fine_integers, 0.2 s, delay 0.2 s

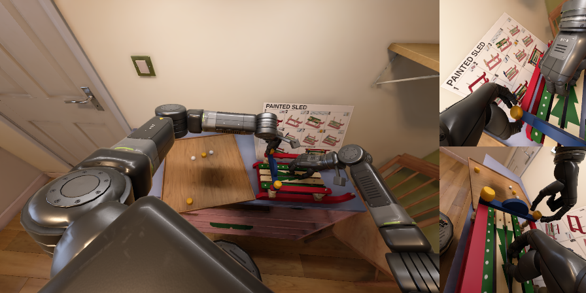R 527 -48 79, 1 1 -100, -1 100 1, 16, tips 15 32 124, 24 62 125, 6 62 125, -10 40 66, -22 39 59. L 537 97 148, -1 -1 -100, -99 14 1, 32, tips 15 -23 124, 24 -70 125, 6 -71 125, -10 -41 65, -22 -39 59. Base. Head 34 49. Camera 55 46 657, 54 37 -75, 57 -82 0
52717,-4832,7917,-169,31338,88,1575,1527,3153,12411,2350,6222,12534,649,6232,12546,-980,4012,6602,-2158,3863,5939,53658,9654,14797,20470,-23683,15,3224,1489,-2327,12438,2400,-7049,12529,623,-7052,12534,-982,-4137,6502,-2159,-3935,5882,0,0,0,6008,8489

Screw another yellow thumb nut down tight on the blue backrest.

52472,-5287,6130,-177,31446,83,2602,1197,2171,12621,2403,6306,12544,657,6234,12448,-986,4052,6590,-2131,3885,5883,53850,9471,14764,28612,-12813,87,3237,1424,-2303,12438,2391,-6968,12526,625,-7067,12537,-983,-4045,6541,-2117,-3941,5849,-9,4,-2,5986,8487
